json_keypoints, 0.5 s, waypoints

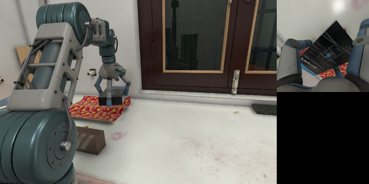R 620 -389 118, 17 -8 -98, 46 89 0, 98, tips 0 -57 157, 127 0 135, 0 61 157, -126 0 136. Camera -100 -193 361, 86 -39 -31, -43 -90 -6
{"arm": {"points": [600.0, -379.1, 235.9, 592.6, -441.8, 118.0, 647.1, -336.7, 118.1], "thumb": [0.0, -56.7, 157.2], "index": [127.3, 0.0, 134.8], "middle": [0.0, 60.7, 157.4], "ring": [-126.0, 0.0, 136.0]}}

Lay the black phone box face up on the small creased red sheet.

{"arm": {"points": [698.6, -310.8, 206.0, 701.2, -366.9, 87.9, 738.3, -270.0, 88.2], "thumb": [0.0, -31.1, 152.8], "index": [127.3, 0.0, 134.9], "middle": [0.0, 18.0, 147.2], "ring": [-126.3, 0.0, 135.7]}}
